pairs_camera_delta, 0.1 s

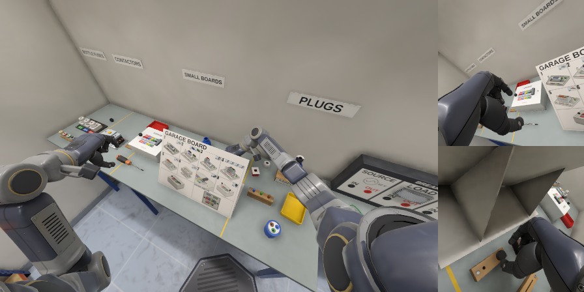R 62 102 800, -4 67 74, -100 3 -8, 20, tips 14 22 125, 15 71 125, 7 43 74, -10 40 66, -22 39 60. L -345 26 487, 0 33 94, 0 94 -33, 32, tips 15 -15 125, 15 -78 126, 7 -44 74, -10 -40 66, -22 -39 59. Base. Camera 725, 0 -67 -74

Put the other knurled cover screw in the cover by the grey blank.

R: position x=+1 y=+3 z=+3 grip=+1 thumb thumb_x=+0 thumb_y=-1 thumb_z=+0 index index_x=-1 index_y=+0 index_z=+0 middle middle_x=+0 middle_y=+0 middle_z=+0 ring ring_x=+0 ring_y=+0 ring_z=+0 little little_x=+0 little_y=+0 little_z=+0 | L: position x=+0 y=+0 z=+0 grip=-1 thumb thumb_x=+0 thumb_y=+0 thumb_z=+0 index index_x=+0 index_y=+0 index_z=+0 middle middle_x=+0 middle_y=+0 middle_z=+0 ring ring_x=+0 ring_y=+0 ring_z=+0 little little_x=+1 little_y=+0 little_z=+0 | base forward=+0 left=+0 turn_left=+0.0
